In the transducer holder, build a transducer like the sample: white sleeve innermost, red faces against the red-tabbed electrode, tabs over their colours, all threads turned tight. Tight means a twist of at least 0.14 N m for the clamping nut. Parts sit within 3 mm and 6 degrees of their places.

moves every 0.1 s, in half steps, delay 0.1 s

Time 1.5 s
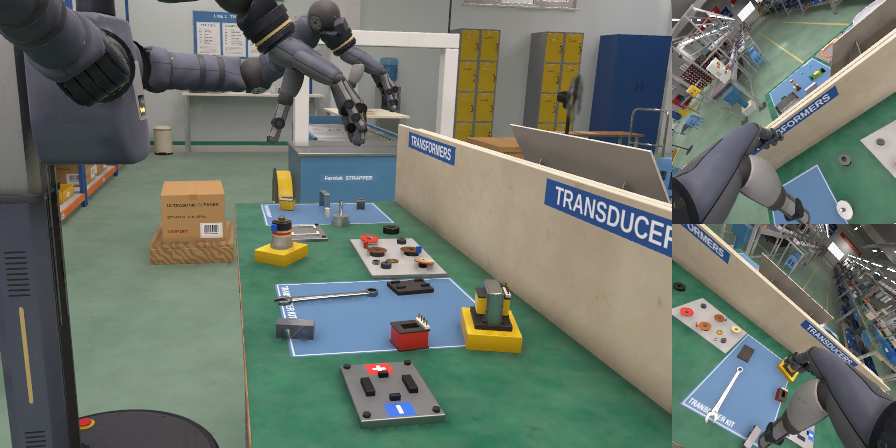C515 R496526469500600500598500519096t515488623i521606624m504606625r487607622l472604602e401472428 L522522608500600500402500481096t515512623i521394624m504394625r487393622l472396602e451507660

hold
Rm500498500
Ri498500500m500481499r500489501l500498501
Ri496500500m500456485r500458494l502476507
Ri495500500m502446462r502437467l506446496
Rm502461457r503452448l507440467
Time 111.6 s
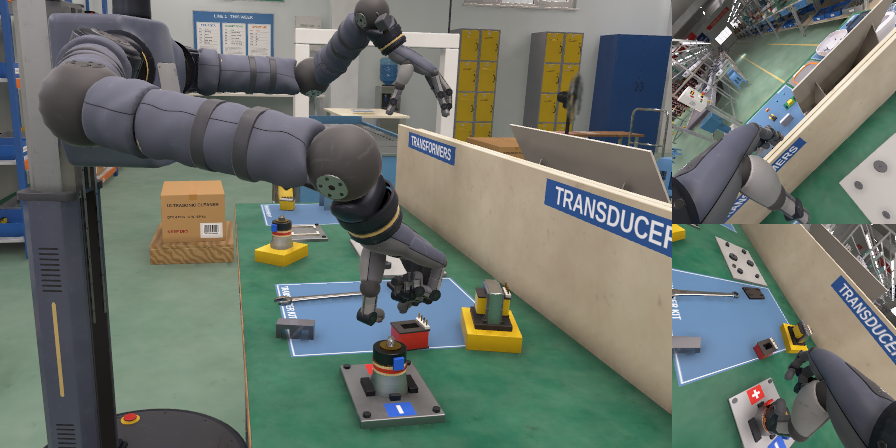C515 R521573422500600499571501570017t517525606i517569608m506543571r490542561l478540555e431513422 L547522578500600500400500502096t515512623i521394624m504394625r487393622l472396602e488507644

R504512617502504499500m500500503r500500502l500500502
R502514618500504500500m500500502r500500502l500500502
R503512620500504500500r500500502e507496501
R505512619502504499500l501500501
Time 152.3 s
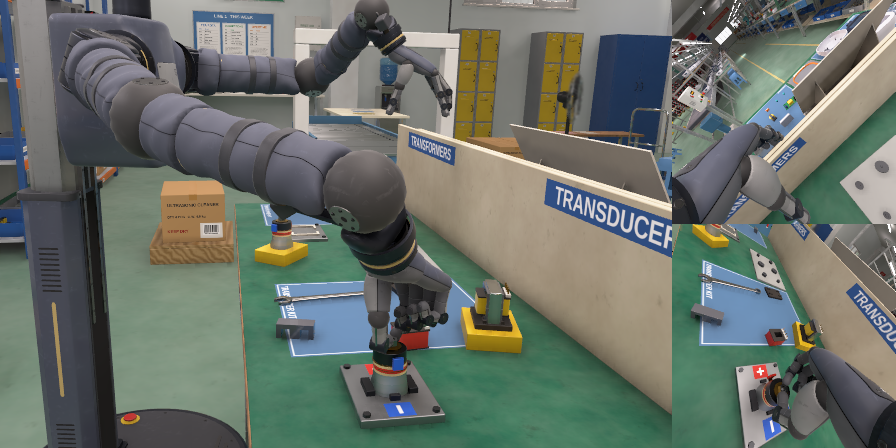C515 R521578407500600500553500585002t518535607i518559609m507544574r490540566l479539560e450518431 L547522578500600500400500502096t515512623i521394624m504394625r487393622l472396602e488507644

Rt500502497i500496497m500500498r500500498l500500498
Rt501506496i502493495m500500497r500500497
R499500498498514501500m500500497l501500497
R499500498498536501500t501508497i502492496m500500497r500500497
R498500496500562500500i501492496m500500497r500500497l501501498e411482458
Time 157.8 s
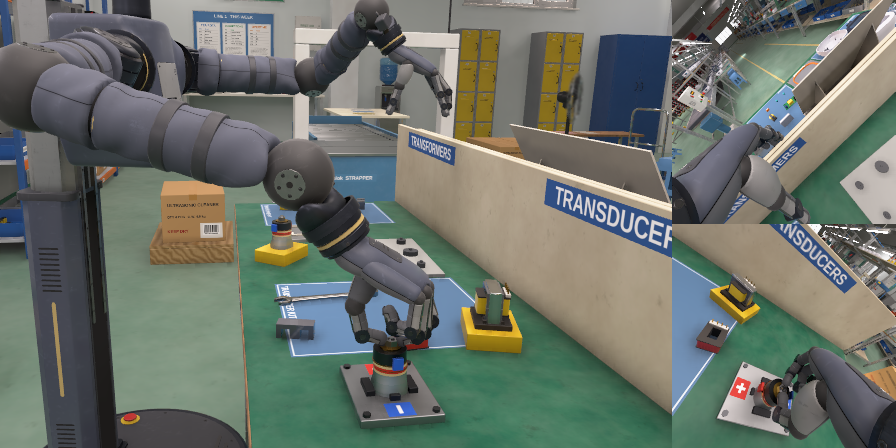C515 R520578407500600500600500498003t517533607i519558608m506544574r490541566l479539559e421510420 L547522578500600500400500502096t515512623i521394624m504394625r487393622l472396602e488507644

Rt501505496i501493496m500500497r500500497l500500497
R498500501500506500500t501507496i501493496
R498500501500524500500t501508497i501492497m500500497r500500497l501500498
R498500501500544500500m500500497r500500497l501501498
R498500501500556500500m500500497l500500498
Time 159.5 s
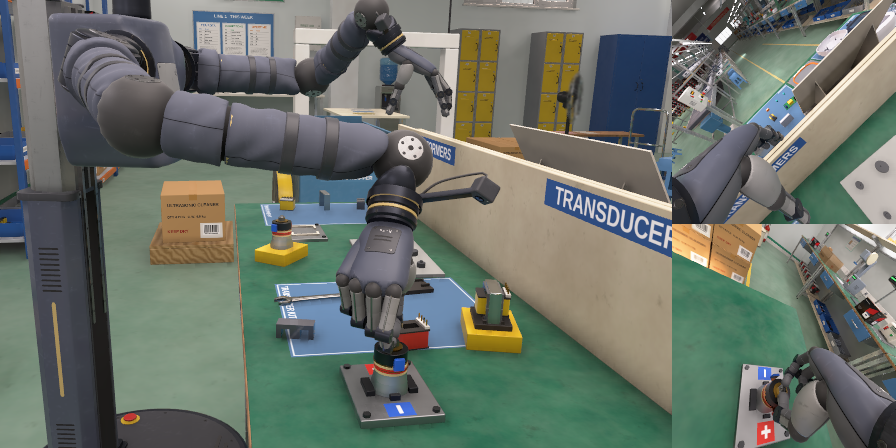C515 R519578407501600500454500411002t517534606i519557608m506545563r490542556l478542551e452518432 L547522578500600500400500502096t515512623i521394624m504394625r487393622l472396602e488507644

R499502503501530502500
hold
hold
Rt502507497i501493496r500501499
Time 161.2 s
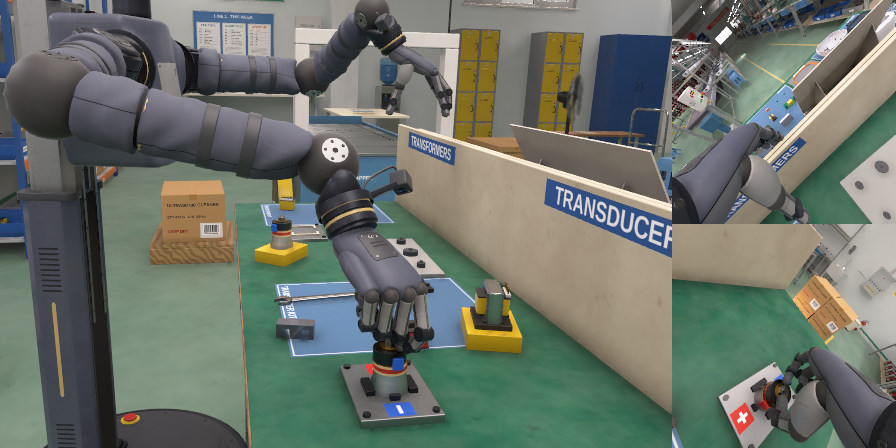C515 R520578407499600500574501432007t517531606i518562608m506544565r490541558l478541552e422510420 L547522578500600500400500502096t515512623i521394624m504394625r487393622l472396602e488507644

R502498499502428499500m500500506
R502498499501436497500m500500505r500500502l500500503
R502498499501442497500m500500502r500500502l500500503
R502500499500450500500i500499499m500500502r500500502l501500502
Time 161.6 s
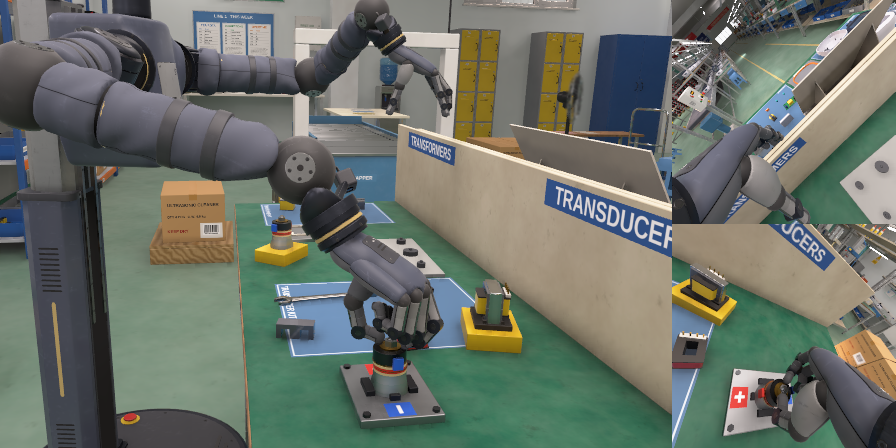C515 R520578407500600500598500480007t517531606i518563608m506544572r490541563l478540557e420509420 L547522578500600500400500502096t515512623i521394624m504394625r487393622l472396602e488507644

R502500499500472500500r500500502
R500500500500490500500r500500502l501500501
Rm500500501
hold
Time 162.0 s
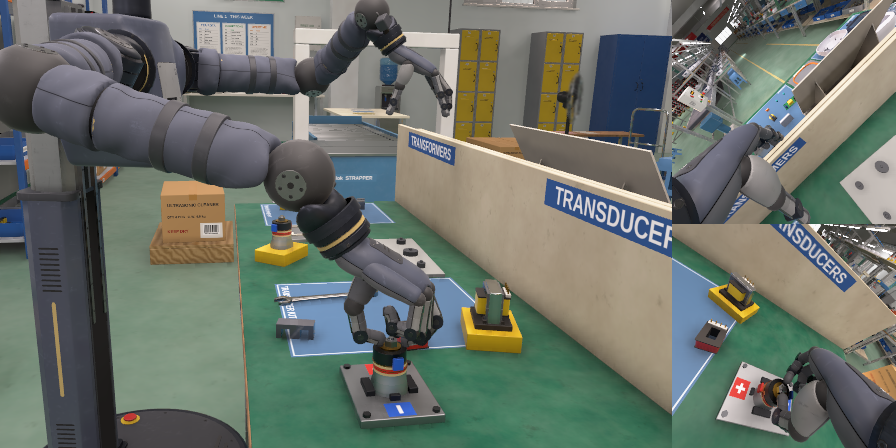C515 R520578407500600500600500498006t517532606i518562608m506544574r490540565l479539559e421510420 L547522578500600500400500502096t515512623i521394624m504394625r487393622l472396602e488507644

hold
Rt500505500i500495500
hold
Rt501502500i501495500
Rt501498499i500499499
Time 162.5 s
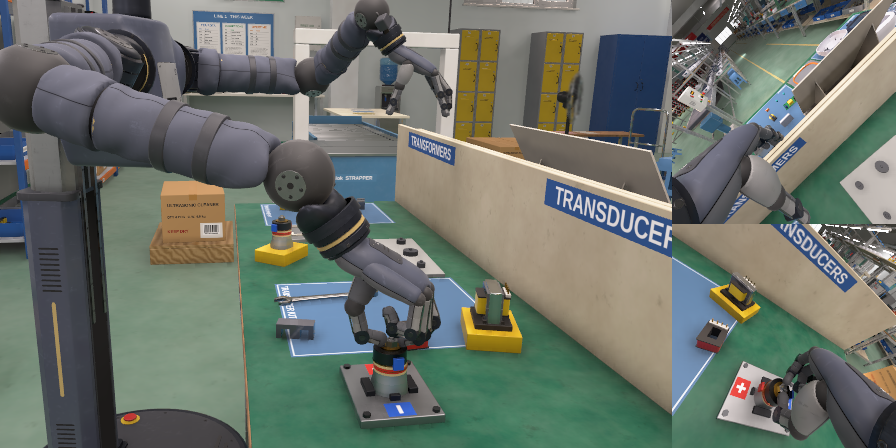C515 R520578407500600500600500498002t517534607i518559608m506543574r490541566l479539559e421510420 L547522578500600500400500502096t515512623i521394624m504394625r487393622l472396602e488507644

Rt501501498i501497498m500500499r500500499
Rt501506497i501495497m500500497r500500497l500500497
R500500500500506500500t500507497i501494497
R498498501500526500500m500500497r500500497
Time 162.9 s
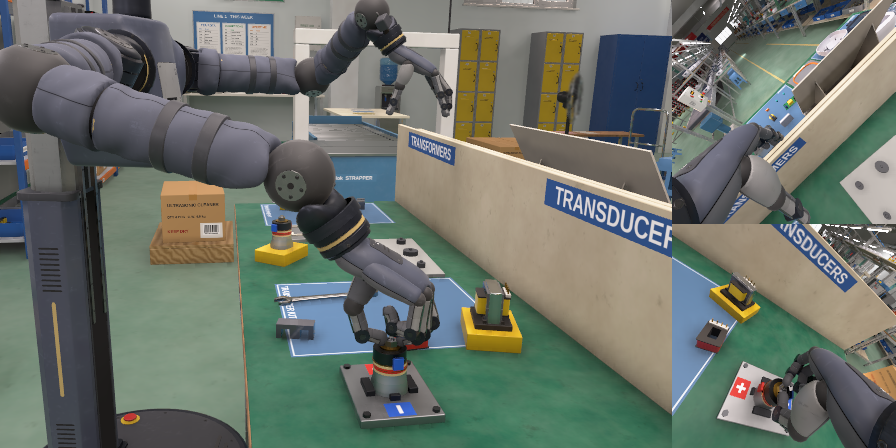C515 R520578407500600500600500496002t518534606i519558607m506543572r490541563l479539557e421510420 L547522578500600500400500502096t515512623i521394624m504394625r487393622l472396602e488507644

R498500501500544500500t500507497i501493497m500500497r500500497l501501498
R498500501500556500500t501507497m500500497l501501498
R498500501500562500500m500500497r500500497l500501498
R500500500500566500500m500500497l500500498e513498500
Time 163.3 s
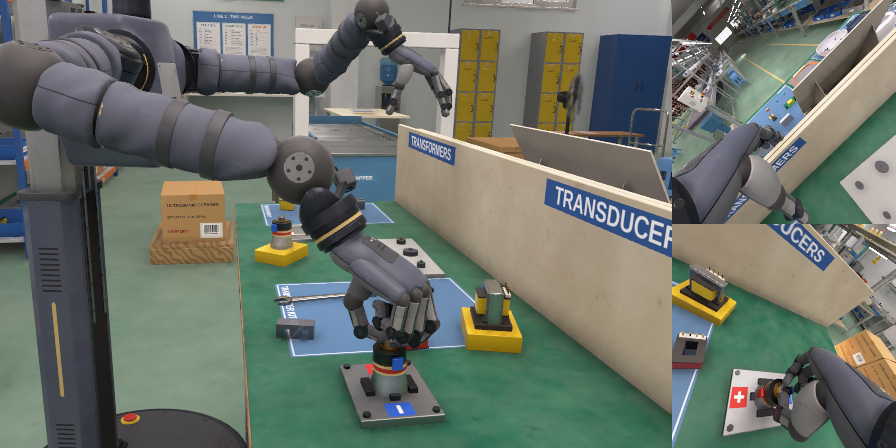C515 R520578407500600500591501458001t517534606i518558608m506544568r490541560l479541554e420509420 L547522578500600500400500502096t515512623i521394624m504394625r487393622l472396602e488507644

R500500500500578500500m500500497r500501497l500500498
R500500500500592500500
R500500500500596500500m500501497l500501498
R500502500498596501500r499501498
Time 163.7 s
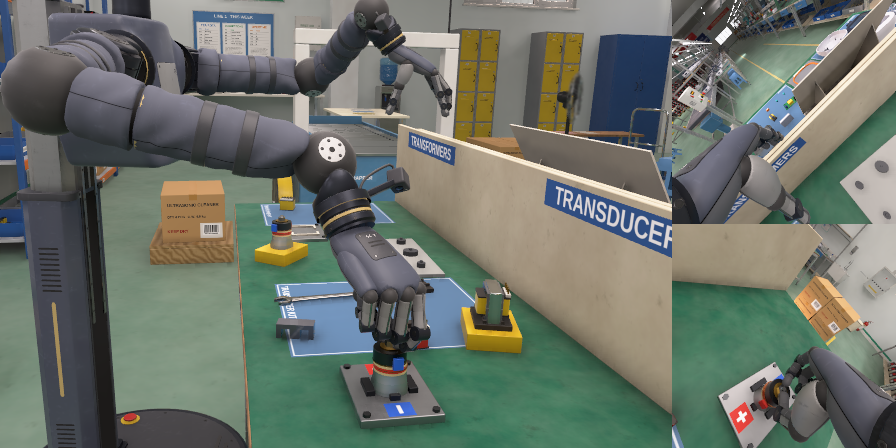C515 R519578407500600501546500411001t517534606i518558608m506544564r490541557l479541552e428512422 L547522578500600500400500502096t515512623i521394624m504394625r487393622l472396602e488507644

R498502501498598501500
R499502503500594500500e579518531
R499502503501576502500
R501502502501554502500
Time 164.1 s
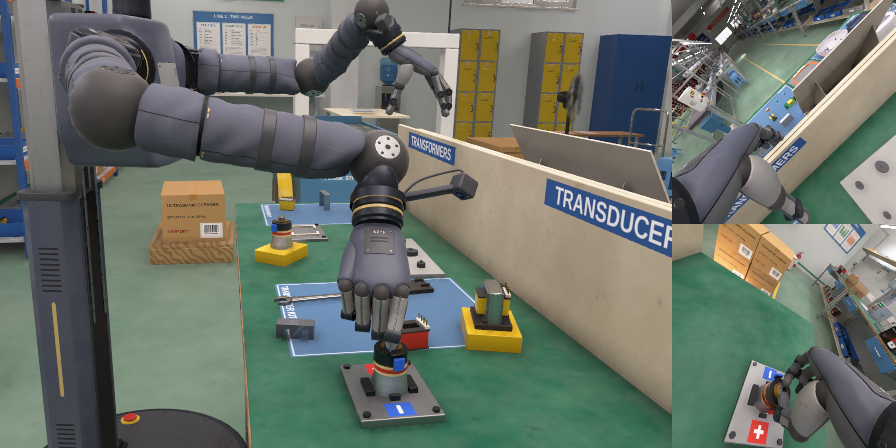C515 R519578407501600500481500402002t517534606i518558608m506545563r490542556l478541551e444516427 L547522578500600500400500502096t515512623i521394624m504394625r487393622l472396602e488507644

R500502500501530502500
hold
hold
R500502500t502507497r500501500
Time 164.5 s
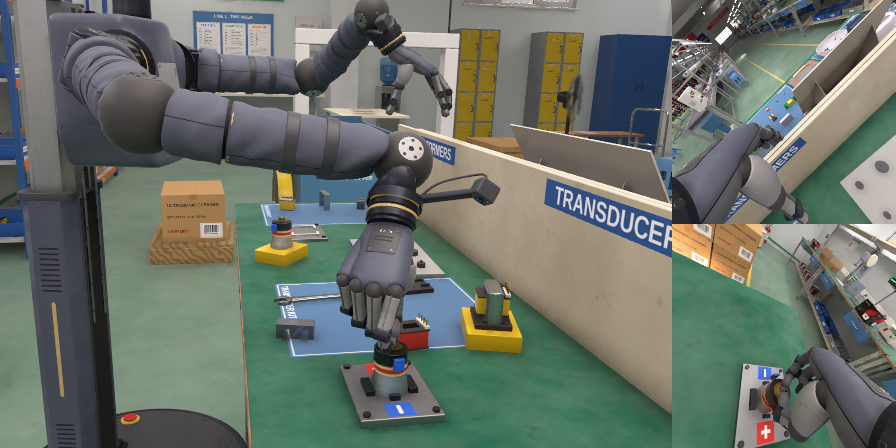C515 R519578407500600500469500405002t517534606i518558608m506545563r490542556l478541551e447517429 L547522578500600500400500502096t515512623i521394624m504394625r487393622l472396602e488507644

Rt501503498i501497498
R500502500500496500500t500499500i500501500r500499500
R500502500500478500500t500498500i500502500r500499500
R501502497500456500500t500497500i499503500
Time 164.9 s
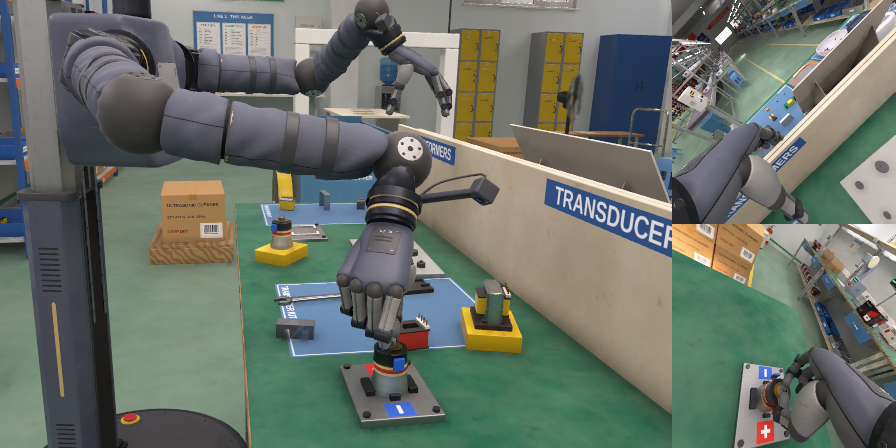C515 R519578408500600500476500403003t517533606i518559608m506545563r490542556l478541551e445517428 L547522578500600500400500502096t515512623i521394624m504394625r487393622l472396602e488507644

R500500496500432500500t500497500
R499500498501414502500
R499500498502406499500
R502500499502404499500
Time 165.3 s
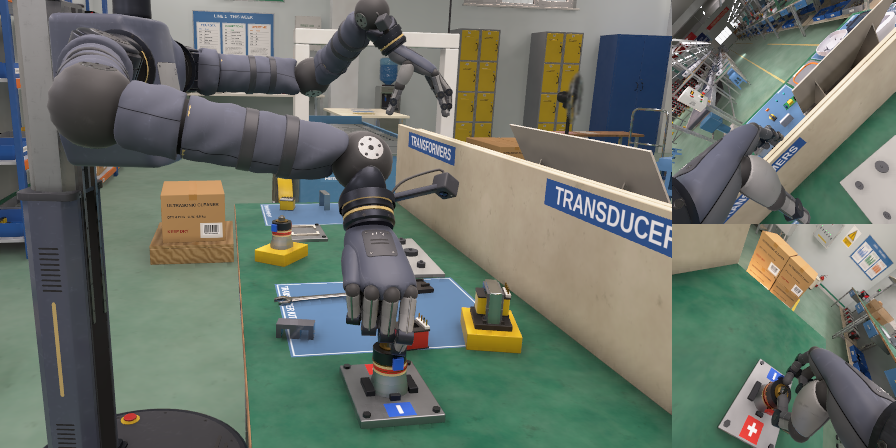C515 R519578407500600500535500406008t517530606i518561608m506545563r490542556l478541551e431513422 L547522578500600500400500502096t515512623i521394624m504394625r487393622l472396602e488507644

R502498499500404500500
R503498501502408499500t500501500i500501500m500499504r500499502l500499502
R503498501502418499500i500501500m500499505r500498503l501498503
R502498499501428497500i500501500m500499506l501498503
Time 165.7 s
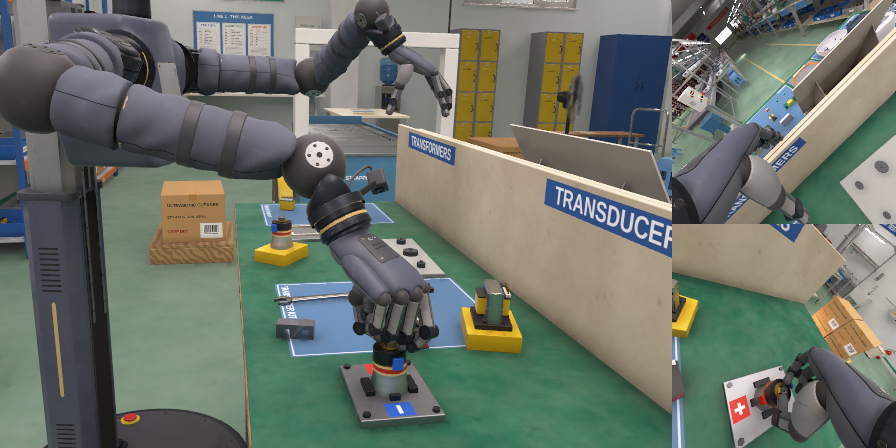C515 R520578407499600500587501450007t517531606i518562608m506544566r490540558l478540553e421510420 L547522578500600500400500502096t515512623i521394624m504394625r487393622l472396602e488507644

R502498499501434497500m500500504r500501504l501499502
R502498499502438499500t501500501m500500504r500500503l501499502
R502500499500438500500m500500504l500500502
R503500501500438500500m500500502r500500502l500500502
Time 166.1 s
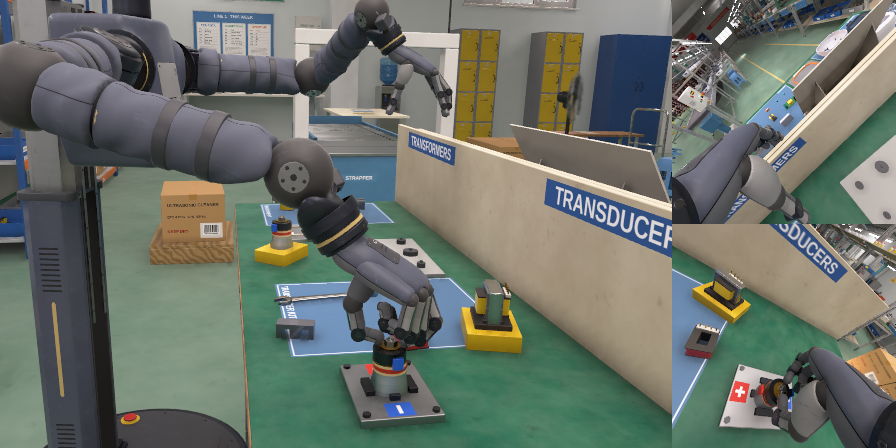C515 R520578407499600500600501497007t517531607i518562608m506543572r490540562l479539556e421510420 L547522578500600500400500502096t515512623i521394624m504394625r487393622l472396602e488507644

R503500501500442500500m500500502r500500502l500500502
R502500504499448498500r500500502e530508505
R499498503501468497500r500500502l500500502
Rr500500502
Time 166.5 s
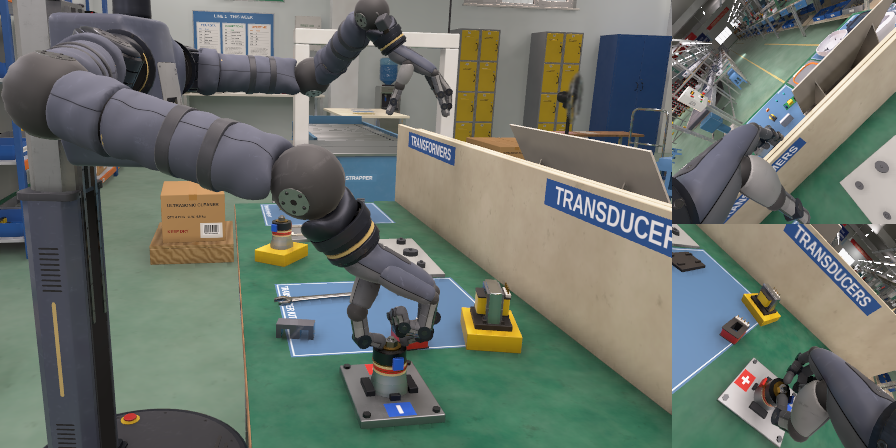C515 R521578407500600500595500532007t518531607i518562608m506543574r490540564l478539558e426512421 L547522578500600500400500502096t515512623i521394624m504394625r487393622l472396602e488507644

hold
hold
hold
Rt500504500i500496500
Rt500505500i501495500
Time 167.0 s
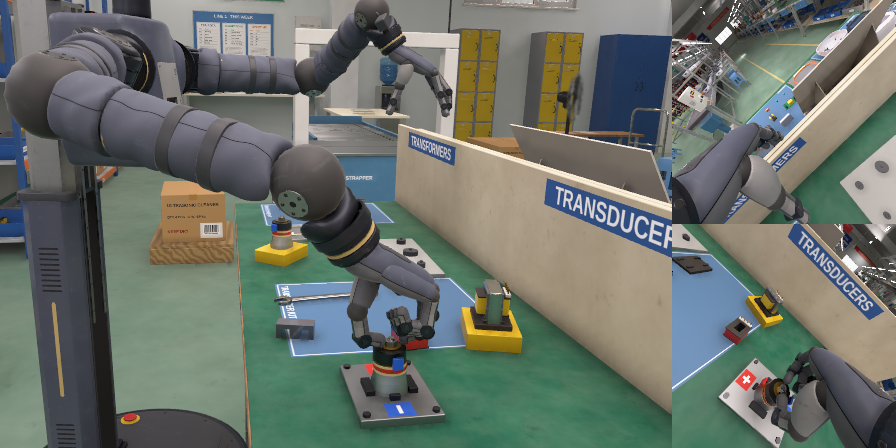C515 R521578407500600500595500532005t518532607i518562608m506543574r490540566l478539559e426512421 L547522578500600500400500502096t515512623i521394624m504394625r487393622l472396602e488507644

R500500500i501495500
Rt500498500
Rt501506495i501492495m500501499r500500499
Rt502516490i503485490m500500497r500500497l501501498
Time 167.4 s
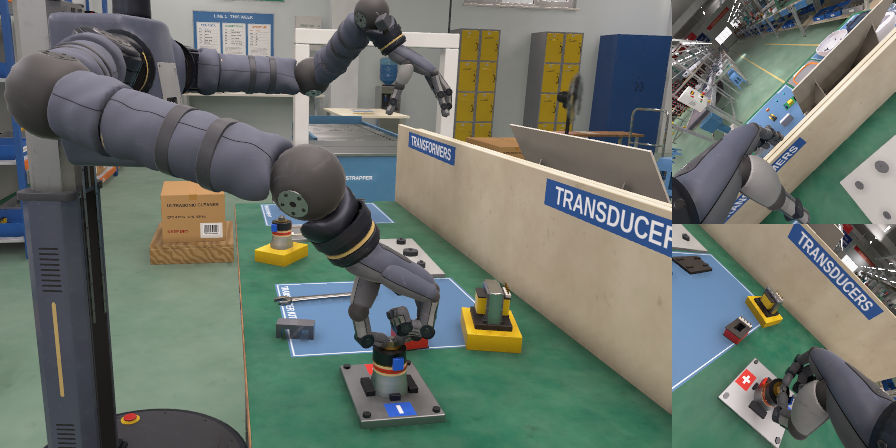C515 R521578407500600500595500532002t518534606i519558608m506543573r490540565l478539559e426512421 L547522578500600500400500502096t515512623i521394624m504394625r487393622l472396602e488507644

R500500500500502500500t503522486i505481486m500500497
R500500500500516500500m500500497r500500497l501501497
R500500500500530500500t503523485i505479485m500500497r500500497
R497500499500540500500m500500497r500500497l500500498
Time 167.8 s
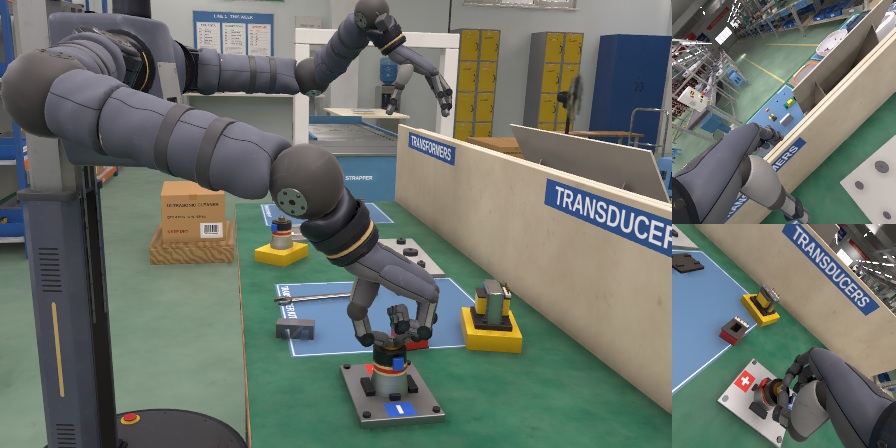C515 R521578407500600500598500521001t518534606i518558608m506543569r490540562l479540556e424511421 L547522578500600500400500502096t515512623i521394624m504394625r487393622l472396602e488507644

R497500499498546501500m500500497r500500497l500500498
R500500500498542501500
R500502500500536500500i505478484m500500497r500501497l500501498
R499502498502534499500
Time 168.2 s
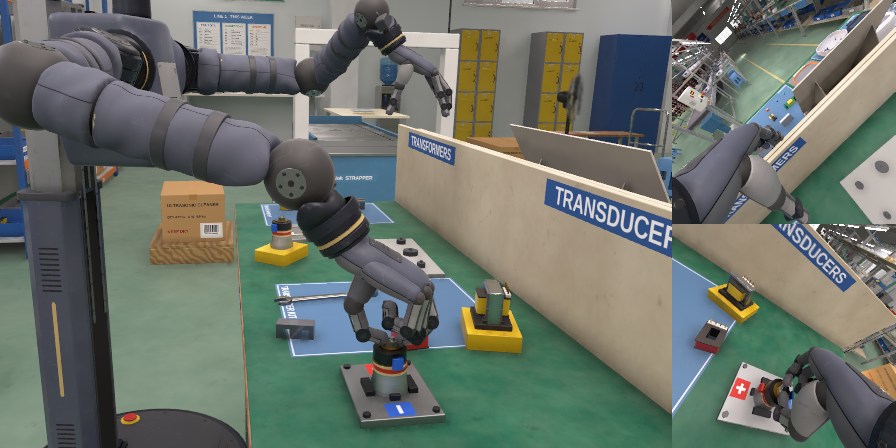C515 R520578407500600500599500490001t517535606i518558608m507543566r490540558l479540553e420509420 L547522578500600500400500502096t515512623i521394624m504394625r487393622l472396602e488507644

R499502498502534499500
R500502500501534502500m500501498r499501499l500501498
R500502500501536502500
R500502500500536500500
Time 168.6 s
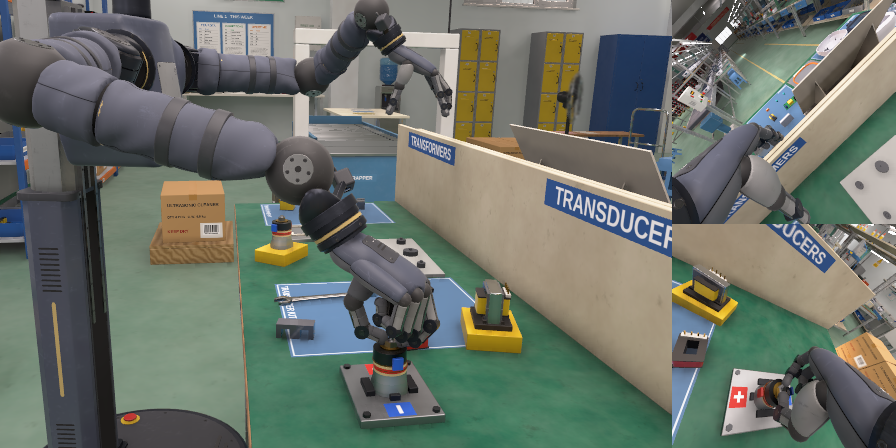C515 R520578407500600501593500464001t517535607i519558608m507544563r490541557l478542551e420509420 L547522578500600500400500502096t515512623i521394624m504394625r487393622l472396602e488507644

R500502500500534500500m500501499r500502499
R500502500500534500500
R500500500500534500500
R500500500500528500500
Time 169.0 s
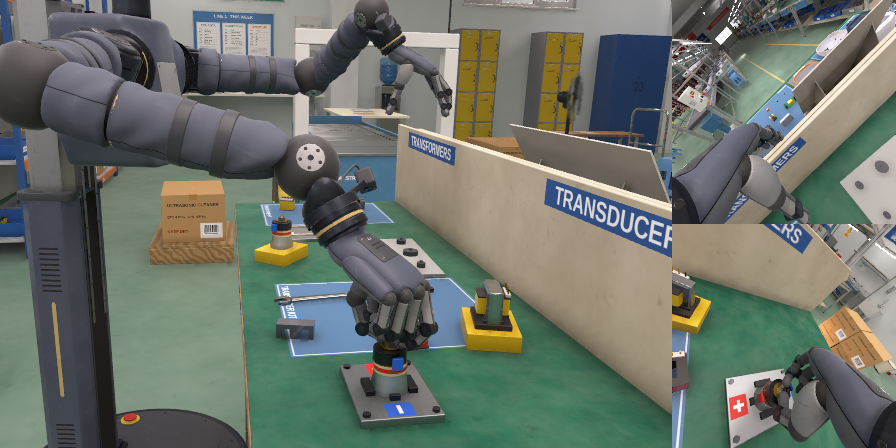C515 R520578407500600500581500442002t517535607i519558609m506545562r490543556l478542551e421509420 L547522578500600500400500502096t515512623i521394624m504394625r487393622l472396602e488507644

R500500500500520500500
hold
R500502500500504500500
hold
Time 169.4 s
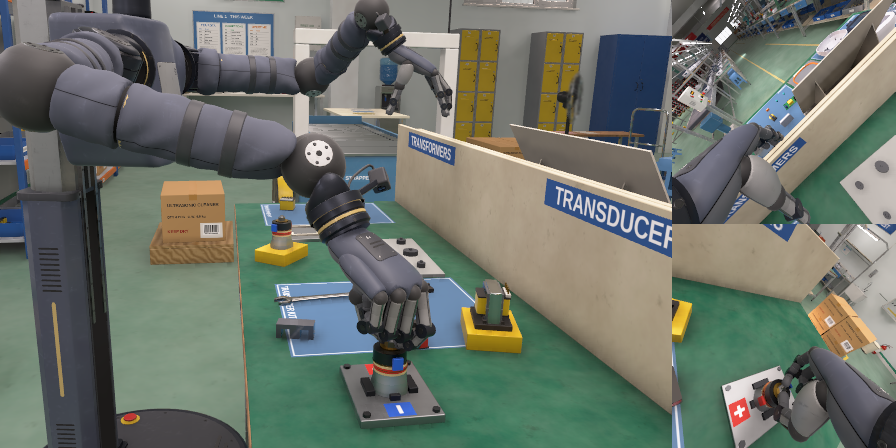C515 R520578407501600500575499434002t517535607i519557609m506545562r490543556l478542551e422510420 L547522578500600500400500502096t515512623i521394624m504394625r487393622l472396602e488507644

hold
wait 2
R502502499501506502500
R502504499501518502500
R500508500500526500500
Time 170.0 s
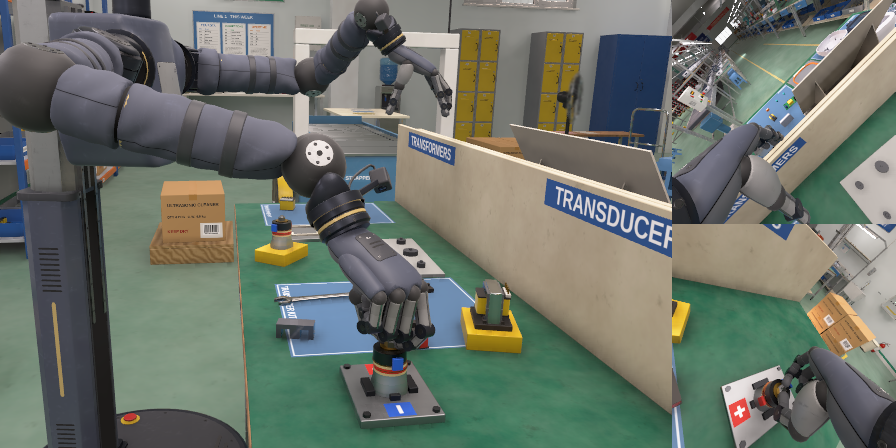C515 R520578407500600500573500431002t517535607i519557609m506545562r490543556l478542551e423510420 L547522578500600500400500502096t515512623i521394624m504394625r487393622l472396602e488507644

R500508500500530500500
R500508500501524502500
R502510499
hold
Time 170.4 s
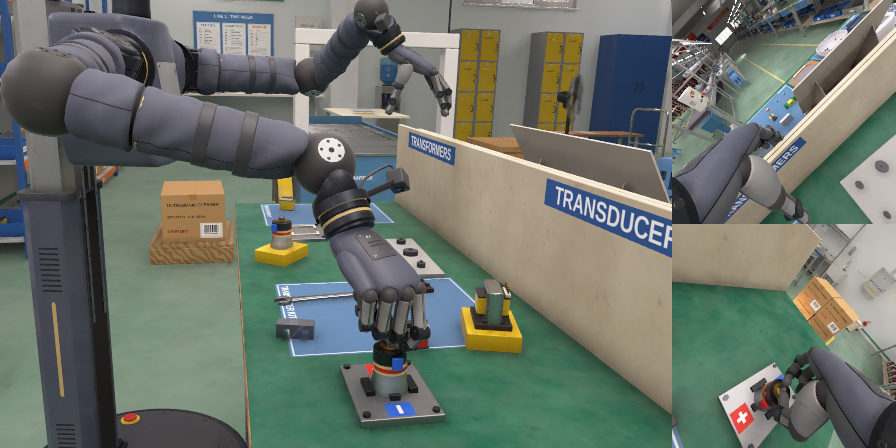C515 R520578407501600501559500420002t517535607i519557608m506545562r490543556l478542551e426511421 L547522578500600500400500502096t515512623i521394624m504394625r487393622l472396602e488507644

hold
hold
R501510497498502501500
R501510497498512501500
R500510500501522502500
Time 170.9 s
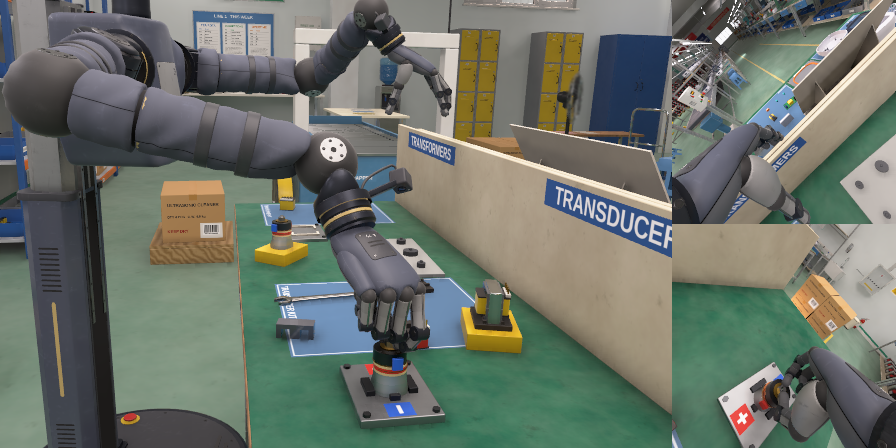C515 R520578407501600500558499419002t517534607i519557608m506545562r490543556l478542551e426512421 L546522578500600500400500502096t515512623i521394624m504394625r487393622l472396602e488507644

R502510499501528502500
R502510499501528502500
R502510499501518502500
R501510497500508500500
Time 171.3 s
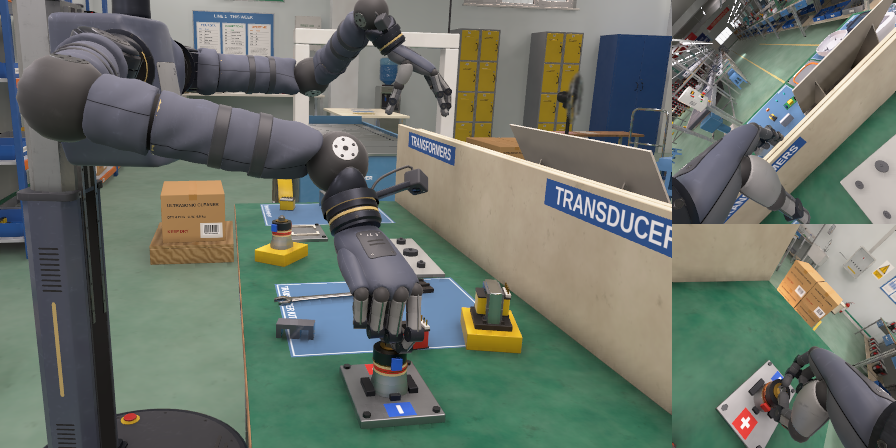C515 R519578407500600500542500409002t517534607i519557608m506545562r490543556l478542551e430513422 L546522578500600500400500502096t515512623i521394624m504394625r487393622l472396602e488507644

hold
Rt505523485
hold
hold
R502510499501506502500
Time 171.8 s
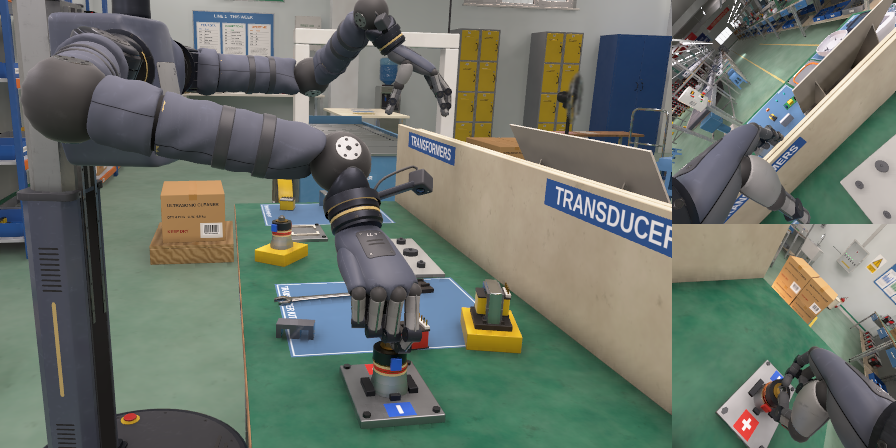C515 R519578407501600500540499408002t517534607i519557608m506545562r490543556l478542551e430513422 L546522578500600500400500502096t515512623i521394624m504394625r487393622l472396602e488507644

R502510499501518502500
R502510499501526502500
R502512499501528502500
R502512499501524502500
